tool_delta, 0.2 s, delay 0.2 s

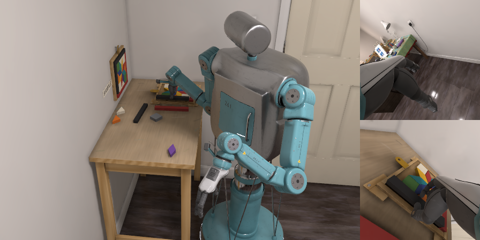R -50 1020 1904, -4 100 -2, 10 3 99, 10, tips 18 29 107, 18 63 108, 6 45 62. L 90 904 924, 0 100 0, 56 0 83, 96, tips 15 12 123, 21 -106 124, 4 -106 125. Base. Camera 1052, 0 53 85, 100 0 0

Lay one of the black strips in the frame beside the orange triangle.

R499500507500500500499t500499500i500501500m500500500 L500500500 B500500500
